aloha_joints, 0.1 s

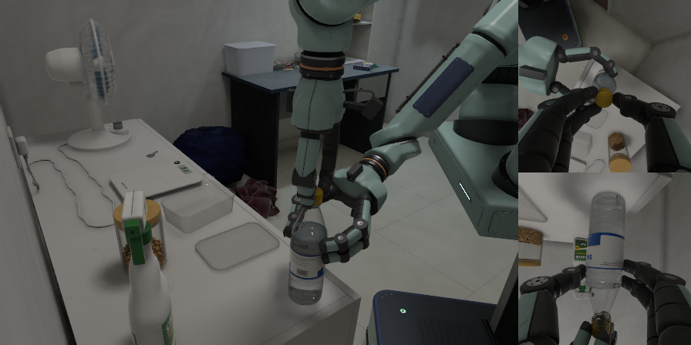R joints -79 78 -36 101 6 -54 -44, 516 427 123, 53 78 -34, -83 56 0, 52, tips 0 -39 176, 15 36 177, -15 36 177. L joints 19 16 4 101 -43 71 -123, 523 431 220, 0 0 -100, 17 98 0, 18, tips 0 23 176, 15 -19 178, -15 -16 178. Torso joints 517. Camera 511 961 510, 16 -88 -45, -98 -18 1
[0.331, 0.275, 0.078, 1.761, -0.758, 1.238, -2.146, 0.12, 0.000, 0.023, 0.176, 0.015, -0.019, 0.178, -0.015, -0.016, 0.178, -1.383, 1.358, -0.634, 1.766, 0.107, -0.938, -0.762, 0.34, 0.000, -0.039, 0.176, 0.015, 0.036, 0.177, -0.015, 0.036, 0.177, 0.517]

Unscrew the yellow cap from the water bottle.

[0.306, 0.271, 0.053, 1.760, -0.760, 1.241, -1.958, 0.02, 0.000, -0.004, 0.164, 0.015, 0.002, 0.169, -0.015, 0.005, 0.168, -1.393, 1.367, -0.636, 1.766, 0.130, -0.926, -0.767, 0.25, 0.000, -0.009, 0.167, 0.015, 0.015, 0.172, -0.015, 0.014, 0.171, 0.517]
